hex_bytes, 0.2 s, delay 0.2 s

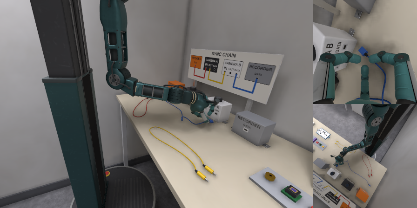R 277 339 656, 58 79 22, -73 62 -28, 20, tips 0 -18 136, 16 9 137, -16 9 137. Base. Camera 377, 2 38 92, 100 -4 0

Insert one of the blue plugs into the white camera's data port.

8087FC7FF800800800DD5800800800800800800800800800800800800
